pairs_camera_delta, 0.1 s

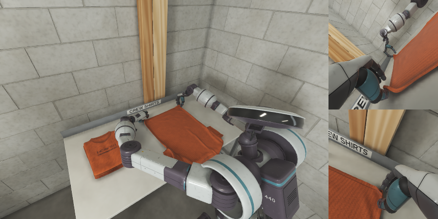R 170 -54 1637, -8 88 47, -54 -44 72, 29, tips 22 33 153, 30 82 154, 5 83 154. L -187 87 1446, 18 26 95, -65 76 -9, 30, tips 21 -33 153, 30 -83 154, 6 -83 155. Base. Camera 1004, 2 -79 -61

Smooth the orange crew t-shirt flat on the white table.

R: position x=+4 y=-15 z=-3 rotation rx=+1.5 ry=-0.3 rz=+0.5 grip=+3 thumb thumb_x=+0 thumb_y=-2 thumb_z=+0 index index_x=+0 index_y=+1 index_z=+0 middle middle_x=+0 middle_y=+2 middle_z=+0 | L: position x=-12 y=+3 z=-12 rotation rx=+0.0 ry=+0.1 rz=+0.0 grip=+3 thumb thumb_x=+0 thumb_y=+2 thumb_z=+0 index index_x=+0 index_y=-2 index_z=+0 middle middle_x=+0 middle_y=+0 middle_z=+0
